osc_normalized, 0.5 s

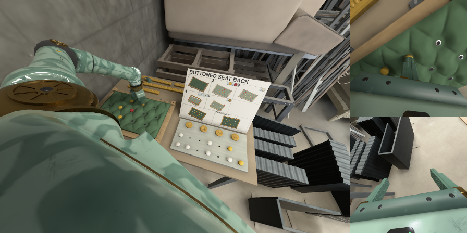R 76 -502 654, 64 -37 -68, -65 -73 -21, 110. L 323 568 910, 0 1 -100, -30 -95 -1, 0. Base. Head 43 54. Camera 83 46 1483, 43 40 -81, 68 -73 0

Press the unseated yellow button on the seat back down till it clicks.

[0.000, 0.000, 0.000, 0.000, 0.000, 0.000, -1.00, 0.013, -0.064, 0.165, 0.000, 0.000, 0.000, 0.73, 0.000, 0.000, 0.000, 0.000, 0.000]
